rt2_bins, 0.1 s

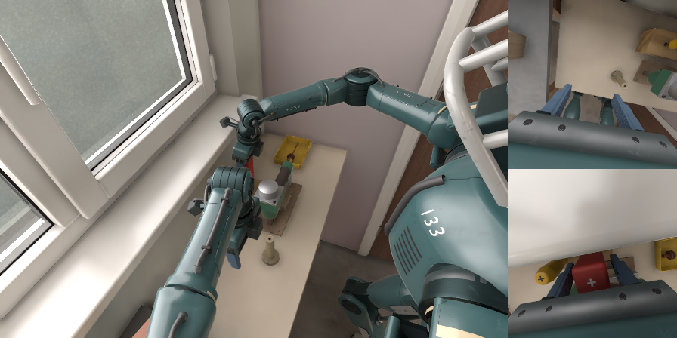R 586 -154 181, 18 2 -98, 13 -99 0, 64. L 418 117 244, 0 0 -100, 11 -99 0, 74. Base. Camera 203 372 817, 39 -59 -71, -87 -50 -7

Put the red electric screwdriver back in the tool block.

0 128 128 128 128 128 128 107 128 128 128 128 128 128 83 128 128 128
